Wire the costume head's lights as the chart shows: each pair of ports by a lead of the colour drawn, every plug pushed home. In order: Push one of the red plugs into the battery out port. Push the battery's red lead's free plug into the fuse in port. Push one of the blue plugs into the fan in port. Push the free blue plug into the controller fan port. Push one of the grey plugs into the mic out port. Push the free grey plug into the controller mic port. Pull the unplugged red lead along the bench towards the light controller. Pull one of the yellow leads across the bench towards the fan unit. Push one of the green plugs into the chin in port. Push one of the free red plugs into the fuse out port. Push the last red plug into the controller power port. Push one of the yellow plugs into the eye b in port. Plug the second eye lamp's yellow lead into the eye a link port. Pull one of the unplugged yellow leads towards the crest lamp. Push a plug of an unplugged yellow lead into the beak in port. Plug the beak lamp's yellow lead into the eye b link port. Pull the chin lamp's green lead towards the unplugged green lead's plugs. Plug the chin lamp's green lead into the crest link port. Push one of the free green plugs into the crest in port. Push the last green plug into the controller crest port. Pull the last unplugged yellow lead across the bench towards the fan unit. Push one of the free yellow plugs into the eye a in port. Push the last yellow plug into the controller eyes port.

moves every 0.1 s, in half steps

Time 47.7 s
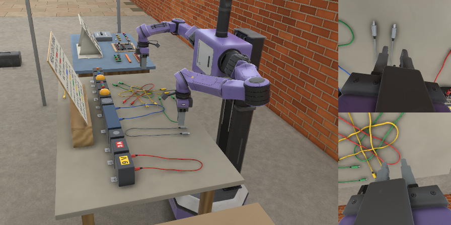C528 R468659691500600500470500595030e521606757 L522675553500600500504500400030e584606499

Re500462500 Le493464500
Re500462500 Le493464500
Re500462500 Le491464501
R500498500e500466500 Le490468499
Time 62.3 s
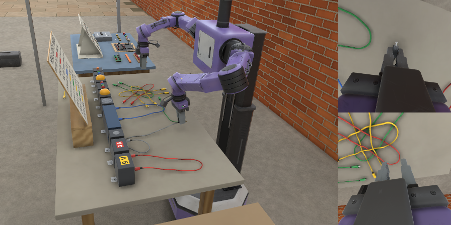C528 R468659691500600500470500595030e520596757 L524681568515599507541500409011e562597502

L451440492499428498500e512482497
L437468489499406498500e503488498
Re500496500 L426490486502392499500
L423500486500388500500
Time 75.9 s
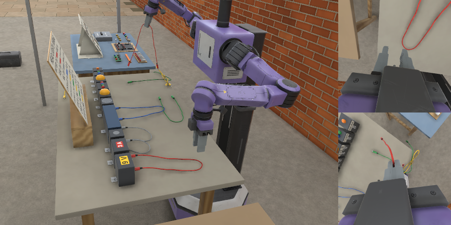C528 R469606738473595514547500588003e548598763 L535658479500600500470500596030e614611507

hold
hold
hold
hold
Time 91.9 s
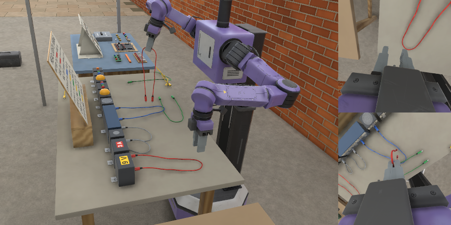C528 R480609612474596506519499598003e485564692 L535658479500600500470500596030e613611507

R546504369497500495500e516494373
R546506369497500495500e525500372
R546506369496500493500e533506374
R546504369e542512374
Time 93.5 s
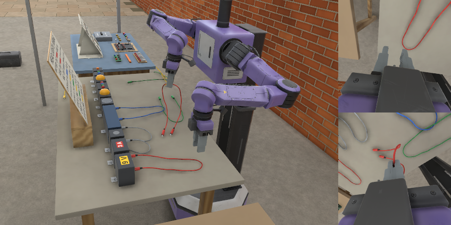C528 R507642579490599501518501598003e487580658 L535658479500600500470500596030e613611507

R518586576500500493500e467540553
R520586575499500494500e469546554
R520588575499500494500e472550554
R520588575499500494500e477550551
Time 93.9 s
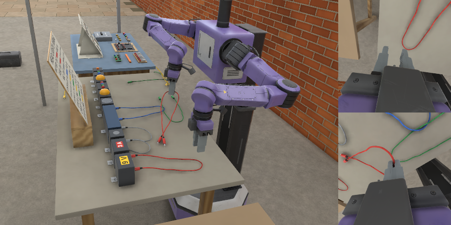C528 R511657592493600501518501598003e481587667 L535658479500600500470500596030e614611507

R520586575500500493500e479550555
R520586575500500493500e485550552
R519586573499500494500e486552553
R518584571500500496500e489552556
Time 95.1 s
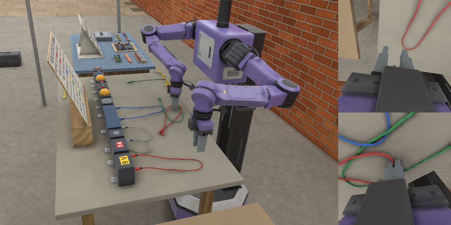C528 R517690621499600500519500598003e477607689 L535658479500600500470500596030e613611507

hold
R500500500499500498524
hold
hold
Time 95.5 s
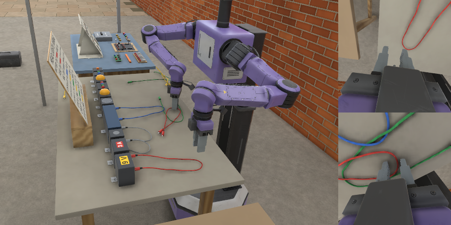C528 R517690621500600500519500598027e477607689 L535658479500600500470500596030e613611507

hold
R500496500
R500490500
R500464500
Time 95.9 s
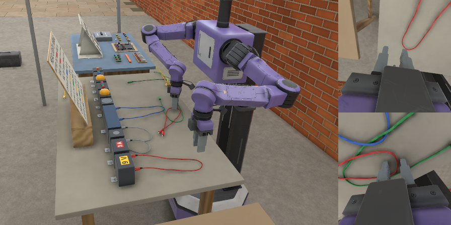C528 R517690621500600499519501598027e477606689 L535658479500600500470500596030e613611507

R498438504e497462511
R485412521502498499500e496444540
R466406544502494499500e504440575 Le500500500
R438428575500488500500e514452620
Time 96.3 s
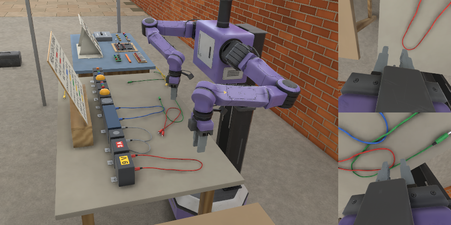C528 R515677624500600500517500598027e477598695 L535658479500600500470500596030e613611507

R417458602500484500500e533476653
R404480619500482500500e554498669
R399490627502482499500e571504667
R398492625503482501500e584506653
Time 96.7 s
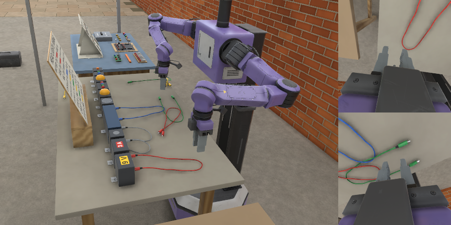C528 R498670645501600499506501600027e485596723 L534658479500600500470500596030e613611507

R398492625503482501500e592506631
R402492628503482501500e596508612
R407492632503482501500e600508598
R421492639503480501500 L500500500
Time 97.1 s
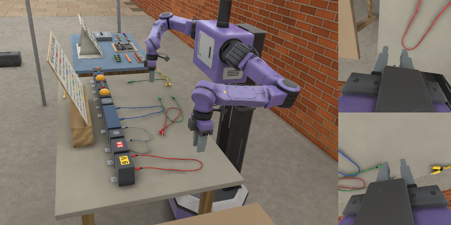C528 R481669667500600499495501600027e501597745 L535658479500600500470500596030e614611507

R437492646501480502500
R464490653500480500500
R491490658502480499500
R521490658502480499500
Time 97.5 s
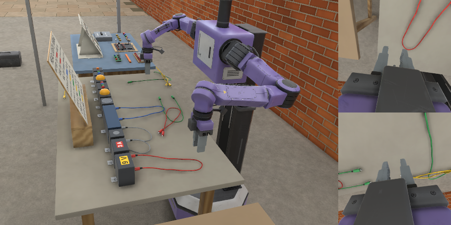C528 R475667693500600499483501599027e523599758 L535658479500600500470500596030e613611507

R541492655503480501503e668518538
R557492651503480501500e673522519
R565492650503480501500e670518499
R571492647502480499500e666522484
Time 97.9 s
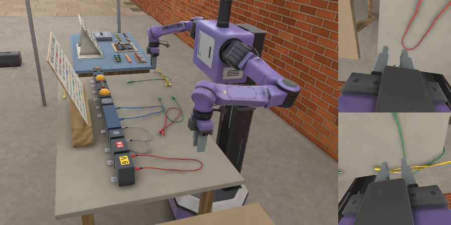C528 R484665719500600499472501596030e553604762 L535658479500600500470500596030e613611507

R572492646502482499500e652522468
R572492646502482499500e632520459
R570492645502482499500e611520456
R568492639502482499500e592522456
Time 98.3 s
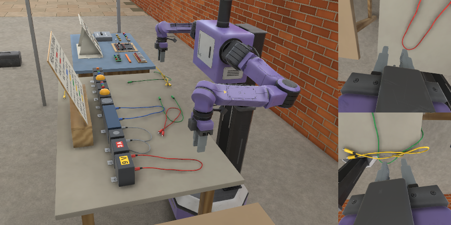C528 R496663744500600499461501592030e578607756 L535658479500600500470500596030e613611507

R561492627502484499500e566520462
R549496599502488499500e546514472
R535496570503492498500e525510483
R519498540503494498500
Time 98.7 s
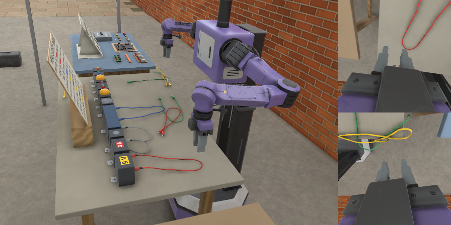C528 R504662759500600499455501589030e587611751 L535658479500600500470500596030e613611507

hold
R503500505
hold
hold
R502508496496502505500e511470498
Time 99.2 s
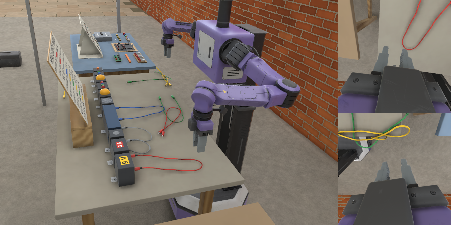C528 R505662761500600500454500589030e588611750 L535658479500600500470500596030e613611507

R504516495493504511500e521424496
R506520491489504516500e520358495
R505518492490504518500e498310492
R504516491490502518500e458284486
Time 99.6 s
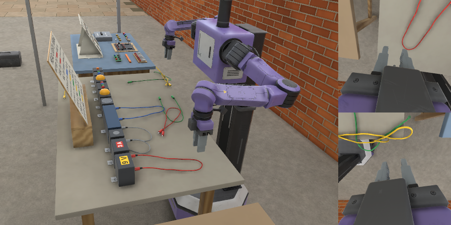C528 R506665760493600495456502590030e590591750 L535658479500600500470500596030e613611507

R500516496493504519500e420286476
R500518496493504519500e402322470
R501518502494504518500e402366470
R504518502494504518500e431422479
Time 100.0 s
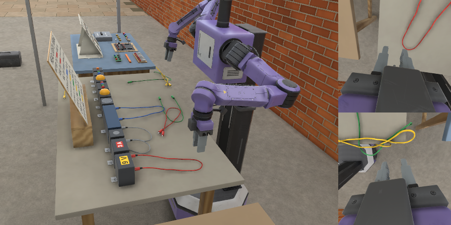C528 R506668759483598490457502590030e576559746 L535658479500600500470500596030e614611507

R505516504495506519497e467464488
R508526498491508527500e507502500
R512538493483510538500e537534508
R514546489480510547500e559558513
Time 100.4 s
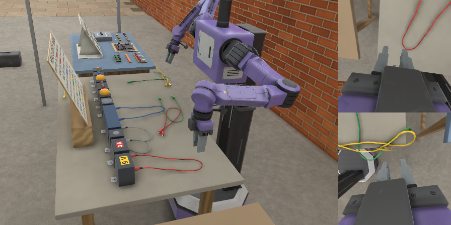C528 R507672759471595487460500592027e574556745 L535658479500600500470500596030e614611507

R515550491480512552500e567574513
R515552491482512551500e567584513
R514552492483512553500e563594511
R508558490486508546500e548598513
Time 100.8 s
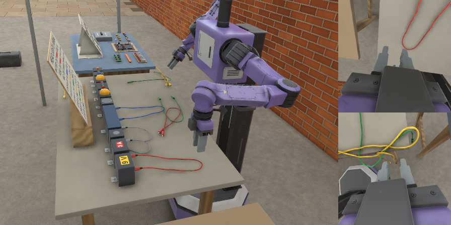C528 R510682757439576478468501595027e585571747 L535658479500600500470500596030e613611507

R499568491490506534500e525594518
R493568492494504520500e500578523
R489560493e487558522
R491540496e488534514
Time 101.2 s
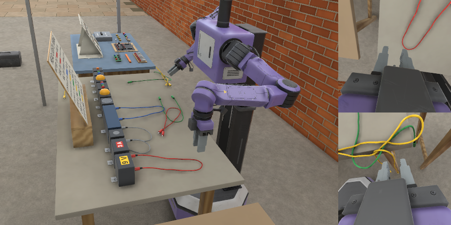C528 R510692756427564477470501595027e588585751 L535658479500600500470500596030e613611507

Re492516507
R500504500502500499500
hold
hold
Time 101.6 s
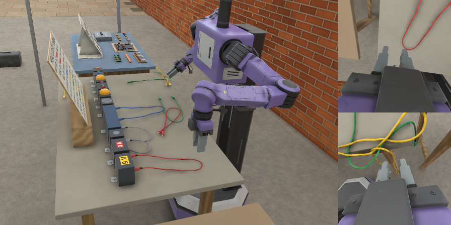C528 R509696755427564477470500595027e587587751 L535658479500600500470500595030e613612507

R487512494
R473524491
R460534484
R458538486
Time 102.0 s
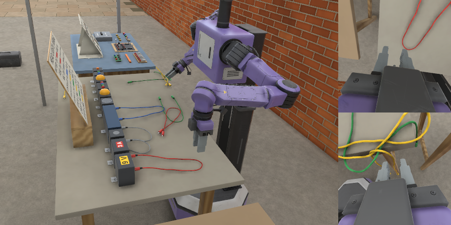C528 R505699754427564477470500595027e586591753 L535658479500600500470500596030e613612507

R462534483
R468528486
R480518491
hold
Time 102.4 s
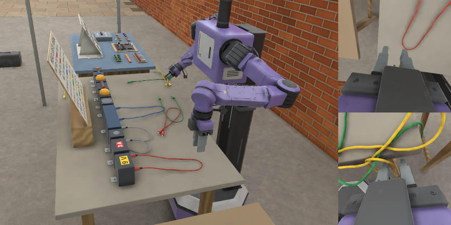C528 R499704751427564477470500595027e583598754 L535658479500600500470500596030e613612507

hold
R500500500500500500473
hold
hold
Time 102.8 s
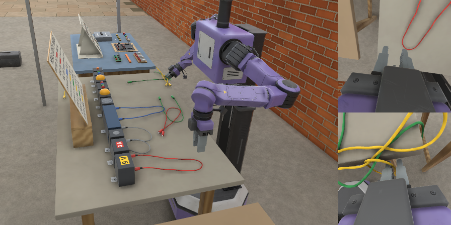C528 R499705751427564477470500595003e583598755 L535658479500600500470500596030e613612507

hold
hold
hold
hold
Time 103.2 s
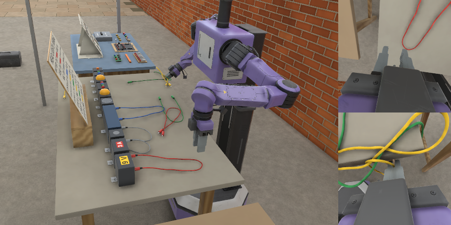C528 R499705751427564477470500595003e583598755 L535658479500600500470500596030e613612507

hold
R503498501
R515488505502500499500
R526476508502500496500
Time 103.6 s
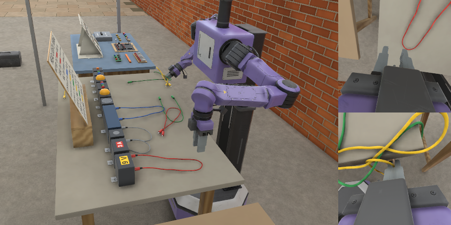C528 R500704751427564477470500595003e583597754 L535658479500600500470500596030e613612507

R530462510504500491500
R526456508505500485500
R515452505506500480500
R505450501507500477500
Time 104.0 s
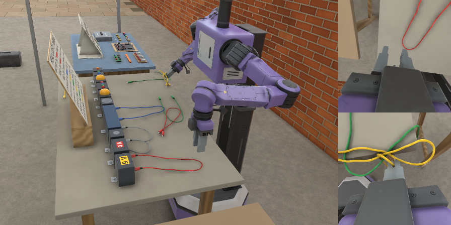C528 R505697753432571479471500596003e583586753 L535658479500600500470500596030e613612507

R500448500506500475500
R499448498508500474500
R493450497508500471500
R487452494509500469500
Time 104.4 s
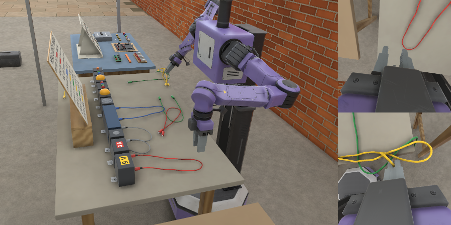C528 R505689753443580483471500596003e573569752 L535658479500600500470500596030e613612507

R481454493510500466500
R481454493511500465500
R481454493511500465500
R482454490511500468500
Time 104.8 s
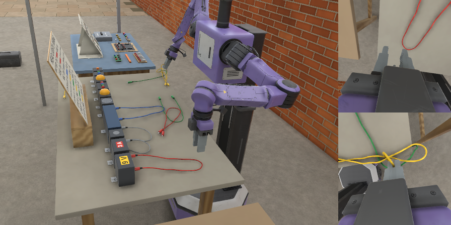C528 R501679752463592489471500596003e552551745 L535658479500600499470500596030e613612507

R484462489508498474500
R486470488504498484500
R488476491502498487500e460474466
R489478493501500490500e491482482
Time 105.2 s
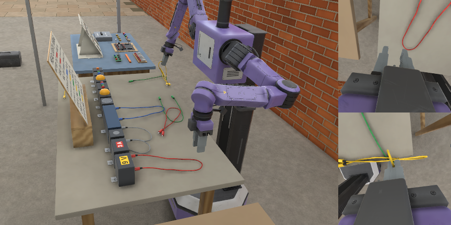C528 R499673750476597492470500595003e537542735 L534658479500600500470500596030e613612507

R489478493501500490500e523490500
R488476491500500493500e555500513
R483468492503500493500e582510523
R479460492503500493500e588516526
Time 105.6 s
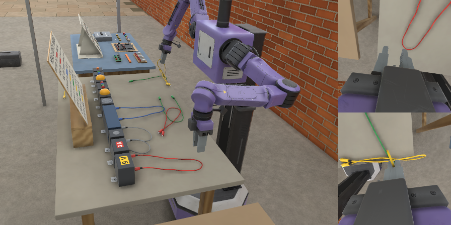C528 R496669748481598492470501595003e544542736 L535658479500600500470500596030e613611507

R476454491505502492500e579518522
R469446488505502492500e568520519
R461434482e558520514
R454422474503500493500e546516510
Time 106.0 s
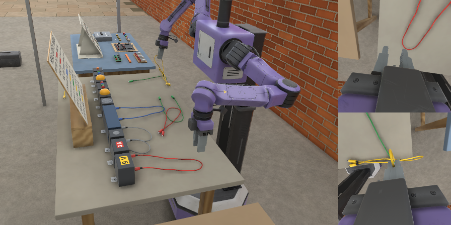C528 R491660746485599495470500595003e557545739 L535658479500600500470500596030e613611507

R452416471e527512507
R451414469501500495500e516514511
R450416467501500495500e509518518
R449418466e500526523
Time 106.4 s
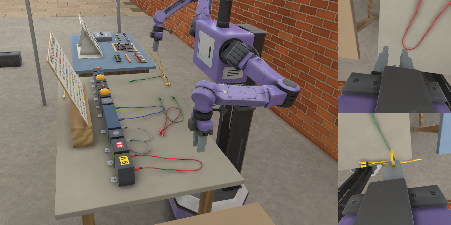C528 R482645741488599497470500595003e561547741 L535658479500600500470500596030e613611507

R449420458e493530527
R448424450e488536533
R450428441499500503500e480546540
R449432432497500507500e473554544
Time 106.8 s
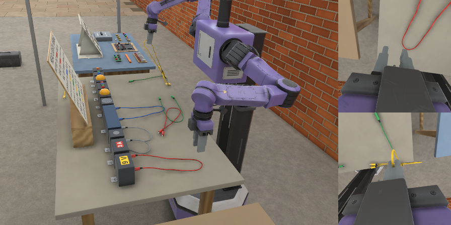C528 R473631732489599497470500595003e559553747 L535658479500600500470500596030e613611507

R449438428496500509500e465556542
R450442422495500510500e447588556
R453446419496500512500e422636568
R451446420496500512500e395662562
